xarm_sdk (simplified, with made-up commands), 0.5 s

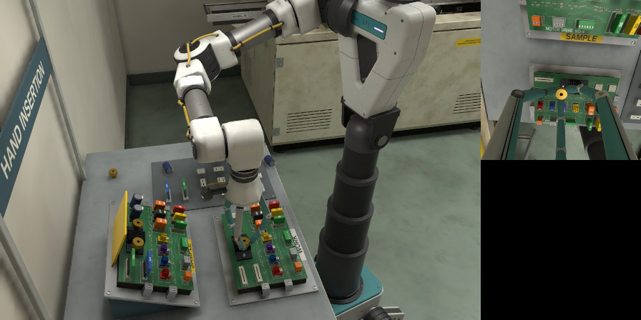R 435 113 97, 0 0 -100, -66 -75 0, 20, tips 0 -15 200, 14 9 201, -15 9 201. Base. Camera 758 748 892, -35 -71 -61, -89 45 -1
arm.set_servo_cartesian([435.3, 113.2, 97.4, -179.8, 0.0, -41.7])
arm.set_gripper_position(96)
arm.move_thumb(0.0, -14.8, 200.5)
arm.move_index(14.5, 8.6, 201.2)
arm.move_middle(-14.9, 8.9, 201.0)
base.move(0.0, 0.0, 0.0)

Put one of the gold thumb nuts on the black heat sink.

arm.set_servo_cartesian([433.8, 106.6, 75.4, -180.1, 0.0, -39.4])
arm.set_gripper_position(25)
arm.move_thumb(0.0, -5.9, 198.3)
arm.move_index(5.2, 1.0, 198.0)
arm.move_middle(-6.0, 1.4, 198.0)
